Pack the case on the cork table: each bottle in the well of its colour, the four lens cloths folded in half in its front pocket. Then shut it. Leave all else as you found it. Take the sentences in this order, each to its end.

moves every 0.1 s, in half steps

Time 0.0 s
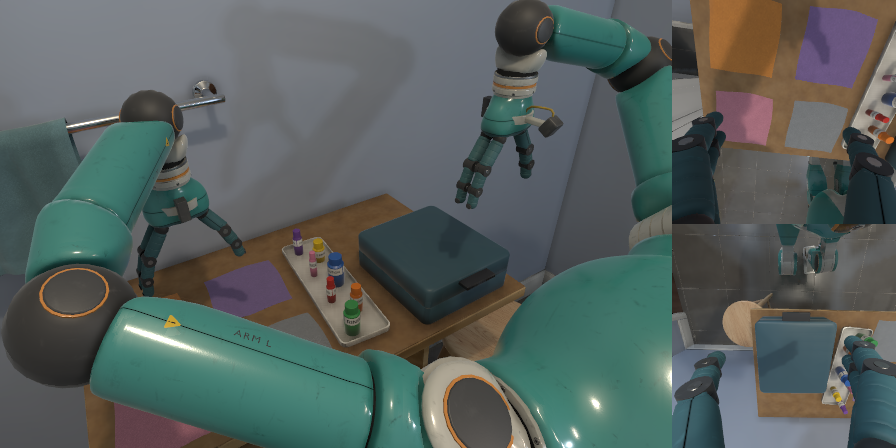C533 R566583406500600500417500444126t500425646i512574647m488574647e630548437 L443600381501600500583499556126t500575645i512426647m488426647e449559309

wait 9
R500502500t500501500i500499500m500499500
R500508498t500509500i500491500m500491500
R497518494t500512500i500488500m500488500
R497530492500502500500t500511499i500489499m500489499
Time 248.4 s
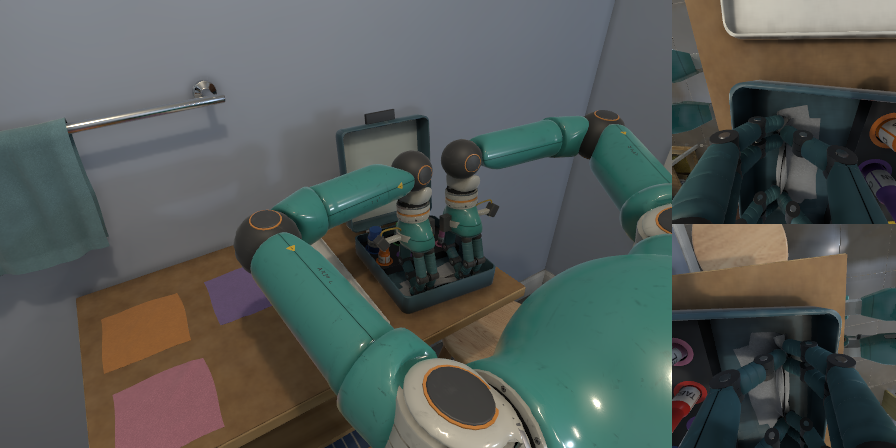C533 R560641422506599486540485410000t500494643i512507645m488506645e628584450 L535641412506599486460515591000t500505643i512492645m488492645e475585371

hold
R498500502 L498500502
R499500504t500501500i500498500m500499500 L499500504t500501500i500501500m500501500
R499500506t500493501i500506501m500507501 L499500506t500509502i500494501m500494501
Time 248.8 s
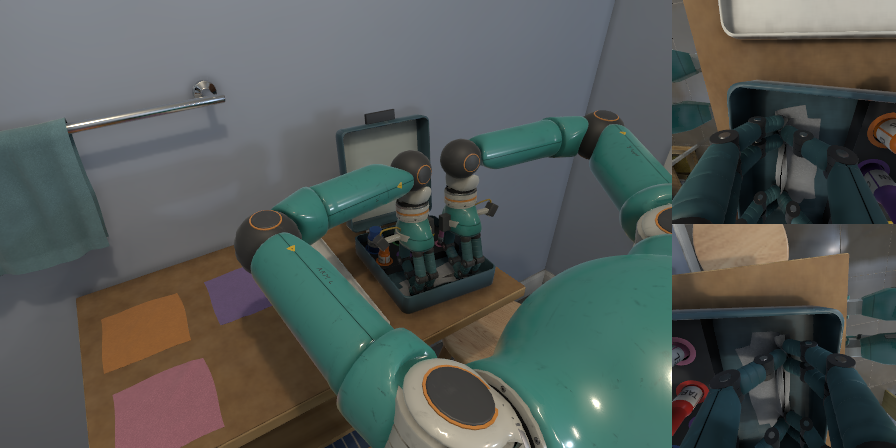C533 R560641423506599487540485410000t500493644i512507646m488506645e628584450 L535641412506599486460515591000t500506643i512492645m488492645e475585371

R497500506t500492502 L497500506t500510503m500494502
R497500506t500484502i500515501m500515501 L497500506t500517502i500486501m500485502
R497498506t500486501i500514500m500514501 L497498506t500514501i500488501
R499496504 L499496504m500491500
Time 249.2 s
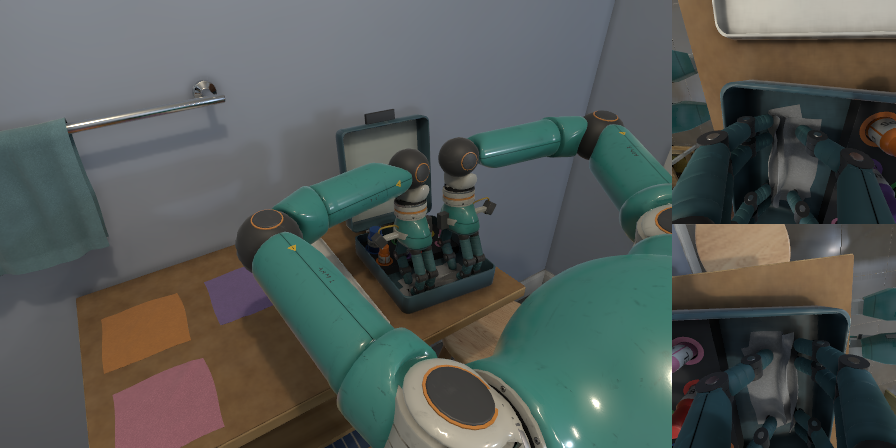C533 R559640424506599486540485410026t500478646i512521646m488521647e628584450 L534640414506599486460515591027t500523646i512479646m488479647e476585371

R499492504i500505500 L499492504t500504500
R499488504 L499488504
R499484504 L499484504
R498478502 L499478504
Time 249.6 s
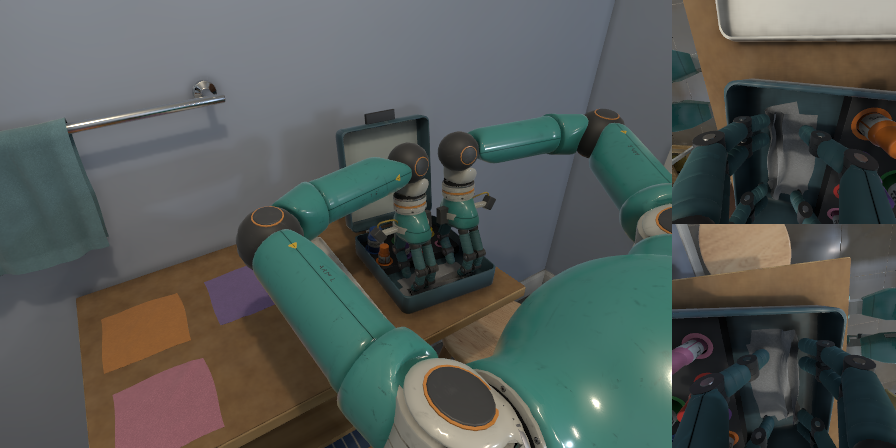C533 R559638425506599487540485410031t500475645i512524646m488524647e628583450 L534637414506599486460515591032t500525646i512477647m488476646e476584372

R498474502 L498474502
R498476502 L500474500
R500478500 L500478500
R500482500 L500484500
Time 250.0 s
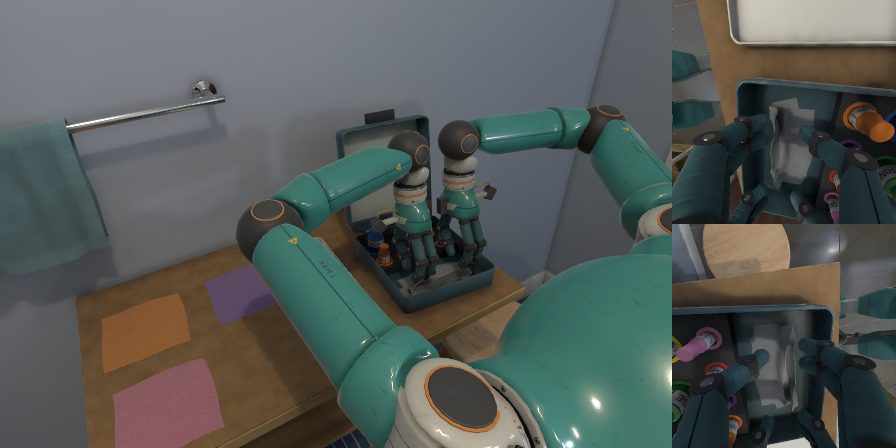C533 R559632425506599487540485410032t500475645i512524646m488524647e628581450 L534632415506599486460515591032t500525646i512477647m488476646e477581371

R500488500 L500488500
R500494500 L500492502
hold
L500500500
hold
L500502500t500496500i500504500m500504500
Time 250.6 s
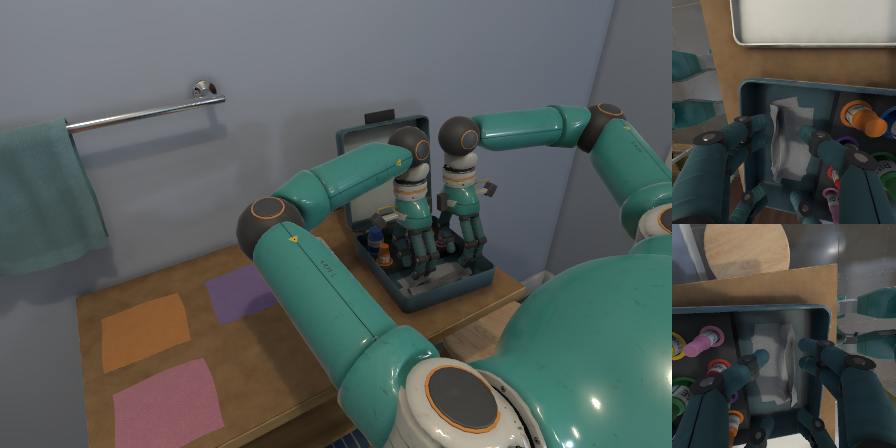C533 R559631425506599487540485410032t500475645i512524646m488524647e628580450 L534631415506599486460515591032t500525646i512477647m488476646e477580371

L498506500498500500500t500497499i500502499m500502499
L498510502t500494498i500505499m500504499
L497514505496502499500t500499500i500501500m500500501
L497518505494502497500t500497500i500502500m500502500
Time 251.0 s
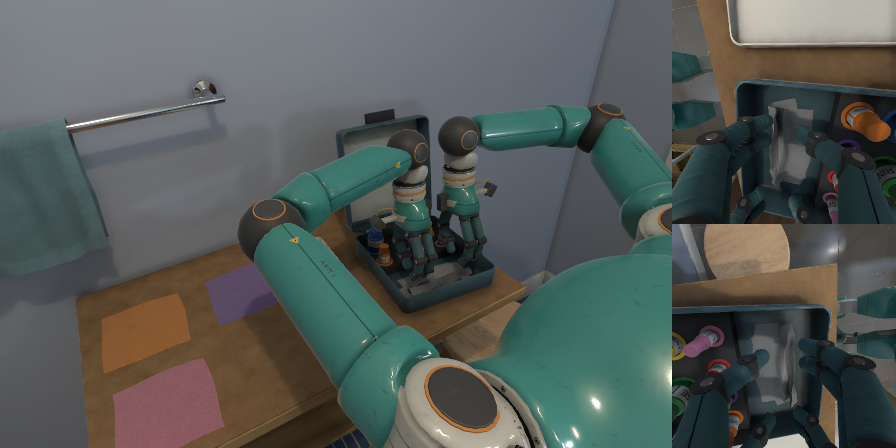C533 R559631425506599487540485410032t500475645i512524646m488524647e628580450 L533633415506599484461517591024t500520644i512480646m488479646e477581372

L496520503494502497500t500500501i500501501m500502501
L496520503494502497500t500499500i500502500m500502500
L498520502t500501500i500499500m500499500
L498518502i500499500m500501500
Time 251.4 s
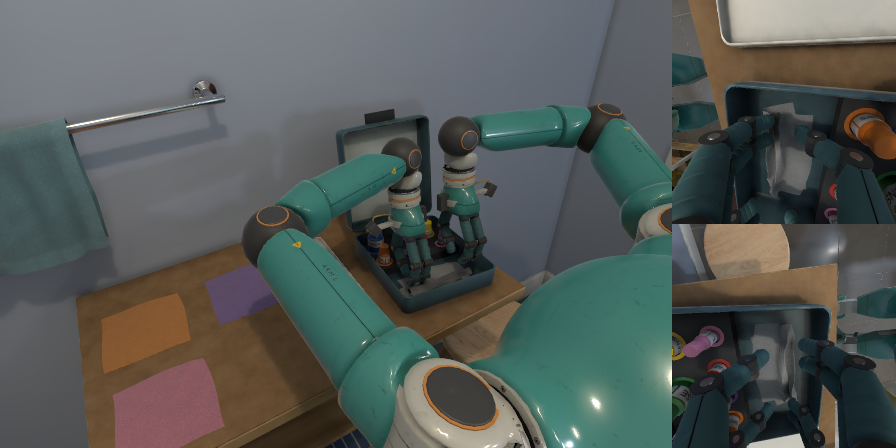C533 R559631425506599487540485410032t500475645i512524646m488524647e628580450 L533637416508598480462522590022t500520645i512481646m488481647e478584373

L500512500i500499500
L500508500m500501500
L500506500
hold
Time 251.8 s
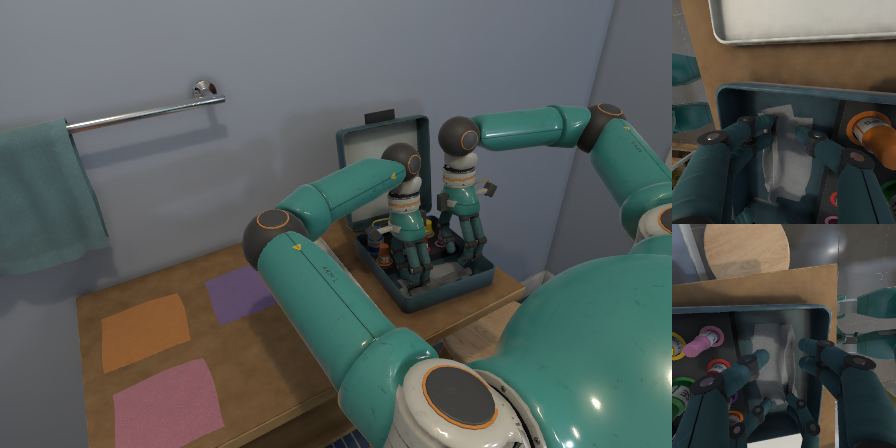C533 R559631425506599487540485410032t500475645i512524646m488524647e628580450 L533639416508598480462522590023t500521645i512481646m488481647e478586373

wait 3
L500500500
hold
L500502500
hold
L500502498
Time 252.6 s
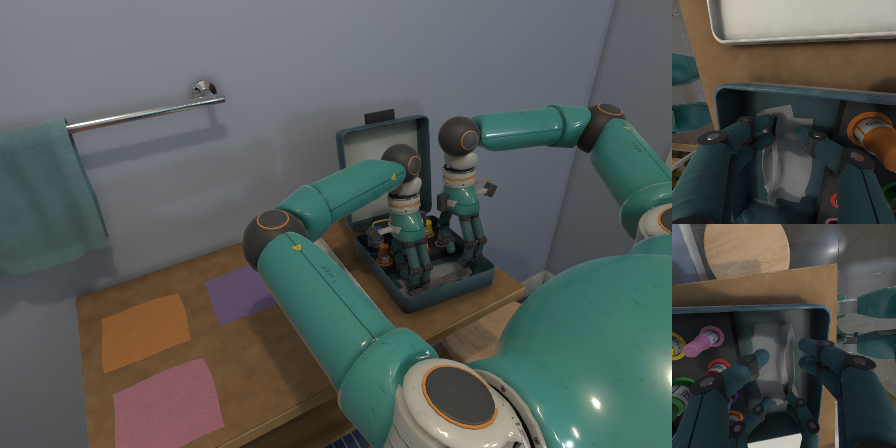C533 R559631425506599487540485410032t500475645i512524646m488524647e628580450 L533640416508598480462522590023t500521645i512481646m488481647e478586373

hold
L500502500
L500502500
L500502498
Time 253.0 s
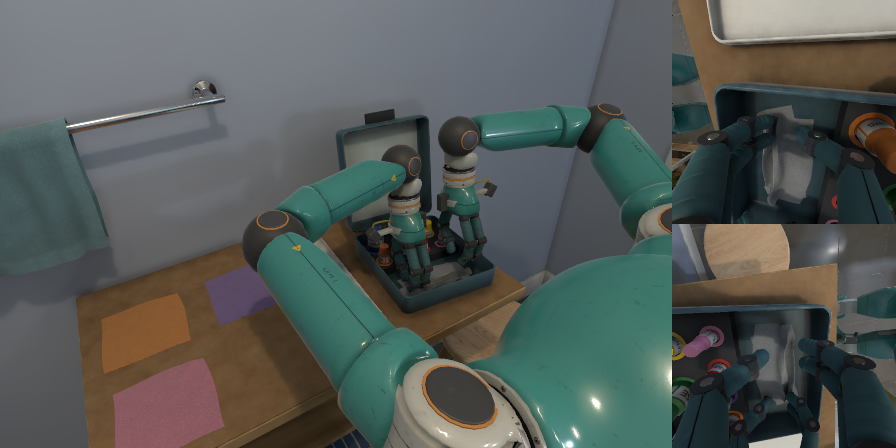C533 R559631425506599487540485410032t500475645i512524646m488524647e628580450 L533640415508598480462522590023t500521645i512481646m488481647e478586373

L501502494
L501502494
L501502492
L501502490
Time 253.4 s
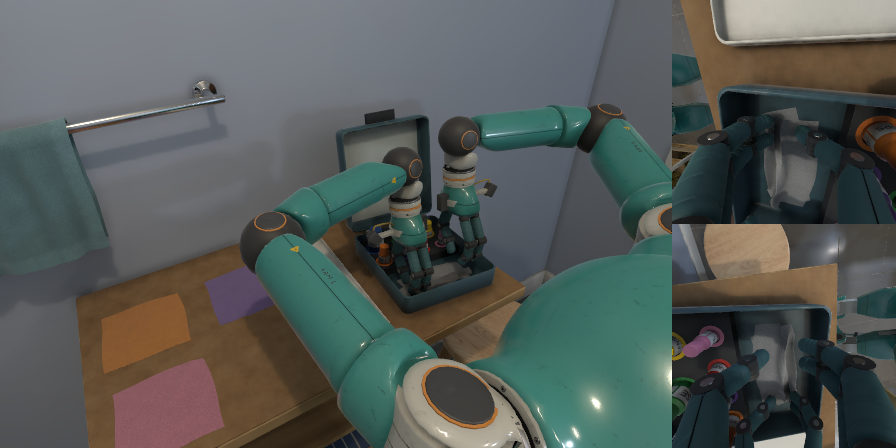C533 R559631425506599487540485410032t500475645i512524646m488524647e628580450 L533640414508598480462522590023t500521645i512481646m488481647e477586372

L501502490t500499500i500501500m500502500
L499502492t500495499i500504499m500504499
L501502490t500493498i500506498m500506498
L501500490
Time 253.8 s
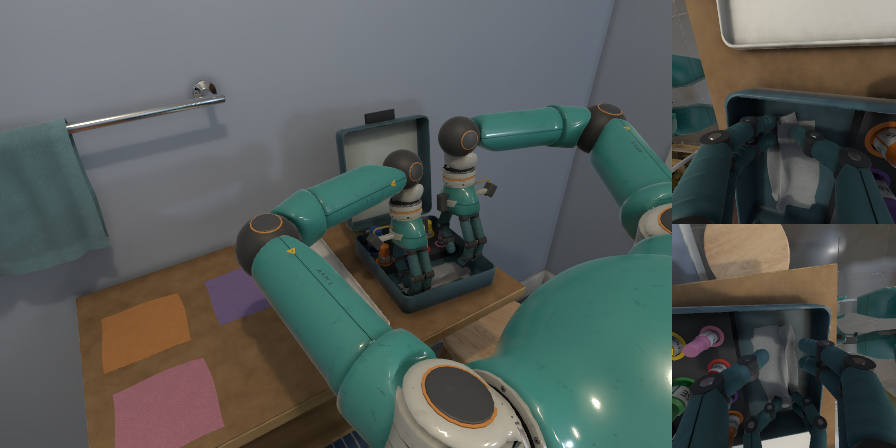C533 R559631425506599487540485410032t500475645i512524646m488524647e628580450 L533641412508598480462522590014t500516644i512485645m488486645e475586371

L501498492t500498500i500502500m500502500
L501500492t500501501i500500501
L501502494i500499501m500499501
L499502496
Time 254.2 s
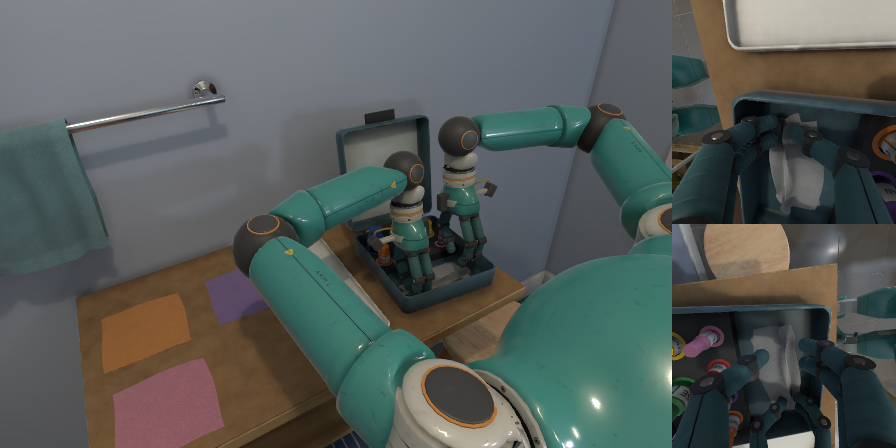C533 R559631425506599487540485410032t500475645i512524646m488524647e628580450 L533641410508598480462522590013t500516644i512485646m488486646e475586371

L499502496t500501501
hold
Lt500501501
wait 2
R498494500t500492500i500509500m500508500 L499488504i500499501
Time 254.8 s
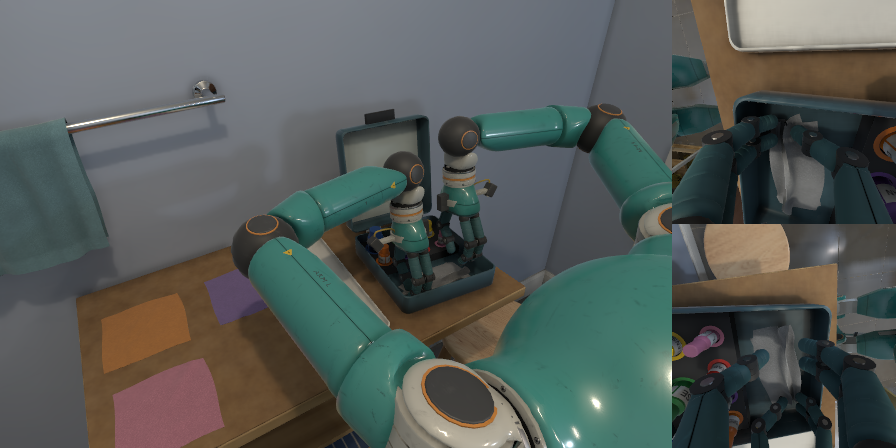C533 R559631425506599487540485410032t500475645i512524646m488524647e628580450 L533641410508598480462522590013t500516645i512485646m488486646e474586370

R498486500502502500500t500489500i500511500m500511500 L497472506
R496478499504502501500i500510500 L491454507504500501500
R492474497505502503500 L484442504506498503500t500505500i500495500m500494501
R487474496 L475442495508498503500t500513500i500487500m500485501
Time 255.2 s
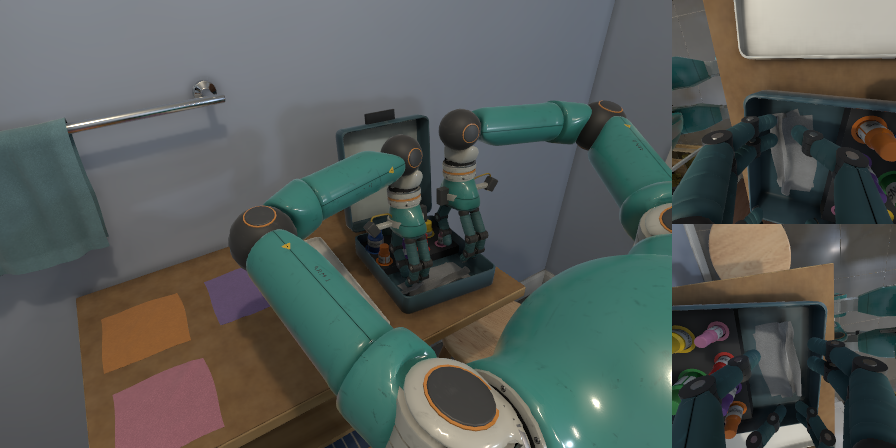C533 R558627425505599489539488409052t500465645i512534647m488534647e627579449 L531632411507598482462519590017t500518645i512483647m488485646e474581370

R485476494502500502500 L464450489511498505500t500518500i500482500m500480500
R481482493504500501500 L451468479509498505500
R479488491 L442488472506498503500t500508500m500491500
R474494489502500502500 L437498468504498501500
